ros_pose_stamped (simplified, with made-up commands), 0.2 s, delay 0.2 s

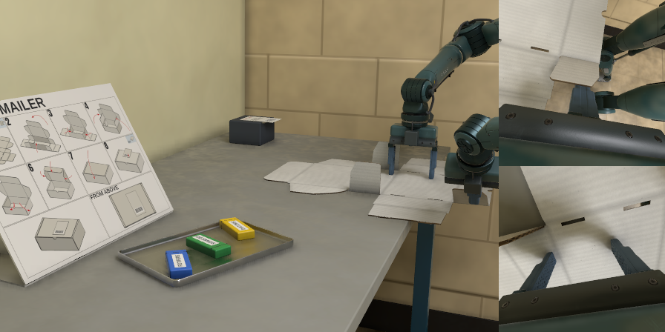R 433 -135 15, 0 0 -100, -99 11 0, 90. L 292 131 35, -7 -64 -76, -99 12 0, 0. Base. Camera 374 1491 416, 28 -93 -24, -96 -29 0
right_pose: {position: {x: 0.4326, y: -0.1352, z: 0.0148}, orientation: {x: -0.665, y: 0.747, z: 0.000, w: 0.000}}
right_gripper: {position: 0.0897}
left_pose: {position: {x: 0.2917, y: 0.1315, z: 0.0354}, orientation: {x: 0.624, y: -0.701, z: 0.231, w: 0.258}}
left_gripper: {position: 0.0000}
base: {forward: 0.0000, left: 0.0000, turn_left: 0.000}

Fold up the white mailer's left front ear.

right_pose: {position: {x: 0.4317, y: -0.1357, z: 0.0029}, orientation: {x: -0.665, y: 0.747, z: 0.000, w: 0.001}}
right_gripper: {position: 0.0902}
left_pose: {position: {x: 0.2918, y: 0.0859, z: 0.0592}, orientation: {x: 0.624, y: -0.700, z: 0.230, w: 0.260}}
